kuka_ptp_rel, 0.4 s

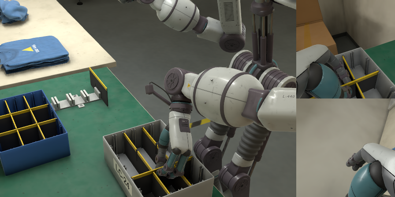R joints -16 8 42 140 47 -29 76, 439 -477 381, 91 42 6, 42 -91 0, 119, tips 21 -14 152, 30 130 154, 6 130 155. L joints 67 54 -96 128 23 -107 173, 497 264 82, 40 -7 -91, -8 -100 4, 0, tips 23 -50 151, 31 -69 151, 6 -68 149. Torso joints 549. Camera 888 953 812, -38 -76 -53, -89 45 0

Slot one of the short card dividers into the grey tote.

R: PTP_REL {A1 0.06, A2 0.00, A3 -0.02, A4 -0.02, A5 -0.05, A6 -0.04, A7 0.01}
L: PTP_REL {A1 -0.40, A2 -0.04, A3 0.32, A4 -0.19, A5 -0.23, A6 0.06, A7 -0.18}
L: SET_thumb({thumb_x -0.3, thumb_y 9.3, thumb_z 2.9})
L: SET_index({index_x 0.6, index_y -7.2, index_z 2.6})
L: SET_middle({middle_x -0.2, middle_y -5.3, middle_z 2.2})
